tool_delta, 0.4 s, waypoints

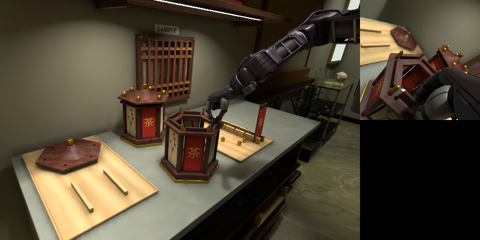R 126 242 619, -2 100 4, -90 -3 44, 0, tips 12 32 105, 19 45 104, 6 45 106, -9 36 47, -18 35 43. Base. Camera 446, 2 37 93, 100 -6 0

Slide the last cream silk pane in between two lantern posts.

R500500497499499500499t501514495i499495498m499492495r500500500l500500500 B500500500
